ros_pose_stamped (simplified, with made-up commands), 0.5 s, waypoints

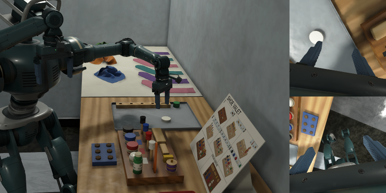R 397 -117 399, 0 0 -100, -10 -100 0, 110. L 414 484 126, 10 1 -99, 11 -99 0, 69. Base. Camera 1449 -822 859, -61 69 -39, 73 68 5
right_pose: {position: {x: 0.3965, y: -0.1167, z: 0.3988}, orientation: {x: -0.999, y: 0.049, z: 0.000, w: 0.000}}
right_gripper: {position: 0.1100}
left_pose: {position: {x: 0.4139, y: 0.4840, z: 0.1262}, orientation: {x: -0.997, y: -0.054, z: -0.050, w: 0.001}}
left_gripper: {position: 0.0687}
base: {forward: 0.0000, left: 0.0000, turn_left: 0.000}

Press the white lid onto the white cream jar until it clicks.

right_pose: {position: {x: 0.3966, y: -0.1168, z: 0.3988}, orientation: {x: -0.999, y: 0.049, z: 0.000, w: 0.000}}
left_pose: {position: {x: 0.3910, y: 0.5508, z: 0.0581}, orientation: {x: -0.998, y: -0.053, z: -0.043, w: 0.002}}
base: {forward: -0.0001, left: 0.0000, turn_left: 0.000}
